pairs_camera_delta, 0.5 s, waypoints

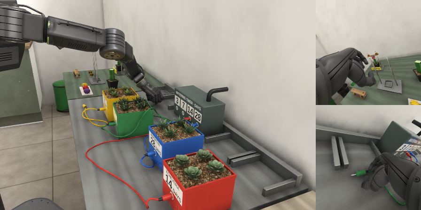R -13 -14 1253, 10 81 58, 91 17 -38, 11, tips 14 23 90, 14 56 91, 5 37 62, -8 34 54, -18 34 48. L -538 -347 1423, 58 63 52, -40 77 -49, 14, tips 14 -20 91, 14 -58 91, 5 -37 63, -8 -34 56, -18 -32 50. Base. Camera 1300, 1 -92 -38

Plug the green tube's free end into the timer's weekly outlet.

R: position x=+1 y=-3 z=+0 rotation rx=+0.9 ry=-17.0 rz=-7.1 grip=+1 thumb thumb_x=+0 thumb_y=-1 thumb_z=+0 index index_x=-1 index_y=+0 index_z=+0 middle middle_x=+0 middle_y=+0 middle_z=+0 ring ring_x=+0 ring_y=+0 ring_z=+1 little little_x=+1 little_y=-1 little_z=+2 | L: position x=+0 y=+0 z=+0 grip=+1 thumb thumb_x=+0 thumb_y=+1 thumb_z=+0 index index_x=+0 index_y=-1 index_z=+0 middle middle_x=+0 middle_y=+0 middle_z=-1 ring ring_x=+0 ring_y=+0 ring_z=+0 little little_x=-1 little_y=+0 little_z=+0 | base forward=+0 left=+0 turn_left=+0.0
